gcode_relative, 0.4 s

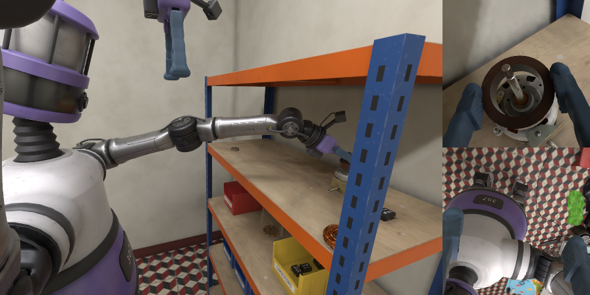R 298 -80 317, 0 0 -100, 0 -100 0, 100. L 784 -85 98, 80 -36 -49, -41 -91 0, 67. Camera 244 -479 286, 33 91 -27, 94 -34 1

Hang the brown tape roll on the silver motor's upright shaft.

T2 G91 G1 X0.1 Y-0.7 Z-7.8 A0.4 B0.5 C0.0 S61.5
